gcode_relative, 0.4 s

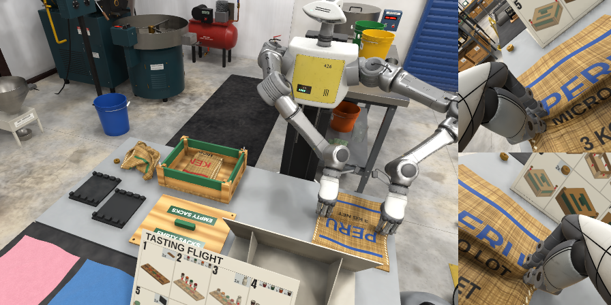R 652 160 35, 2 0 -100, 100 -3 2, 0, tips 17 41 135, 26 53 135, 5 54 135, -11 51 131. L 659 359 36, 2 0 -100, -100 4 -2, 0, tips 17 -40 134, 26 -55 136, 8 -56 136, -11 -52 132. Base. Camera 1537 53 918, -76 -25 -60, -33 94 2

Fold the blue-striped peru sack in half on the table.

T1 G91 G1 X6.7 Y-5.0 Z38.5 A0.0 B-0.5 C0.0 S0.0
T2 G91 G1 X6.5 Y-4.0 Z37.9 A0.0 B-0.7 C0.5 S0.0
